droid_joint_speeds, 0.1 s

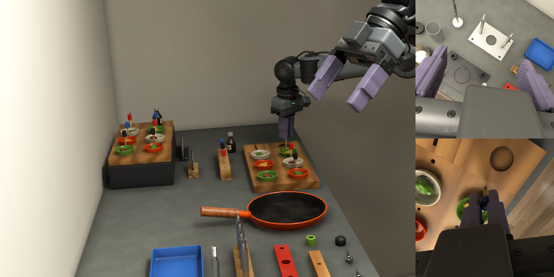R joints -6 -3 40 93 1 -82 17, 314 -501 77, 5 -8 -99, -85 -53 0, 12. L joints -2 1 16 137 4 -90 -2, 462 383 420, 67 22 -71, 31 -95 0, 94. Torso joints 630. Base. Camera 792 1320 673, -12 -95 -30, -99 15 -7

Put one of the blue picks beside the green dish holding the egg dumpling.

[0.00, 0.00, 0.00, -0.02, 0.00, 0.02, 0.00, 0.75, 0.00, 0.00, 0.00, 0.00, 0.00, 0.00, 0.00, 0.00, 0.000, 0.000, 0.000, 0.00]
